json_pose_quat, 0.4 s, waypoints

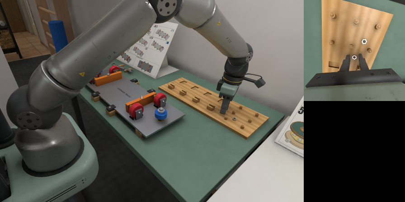R 627 -181 -3, 0 0 -100, -95 -32 0, 26. Base. Camera 27 -465 423, 53 65 -55, 78 -62 1
{"arm": {"position": [0.627, -0.181, -0.003], "rotation": [0.000, 0.812, -0.583, -0.002], "gripper": 0.026}, "base": [0.000, 0.000, 0.000]}

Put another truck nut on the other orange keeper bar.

{"arm": {"rotation": [-0.003, 0.812, -0.583, 0.001], "gripper": 0.006}}
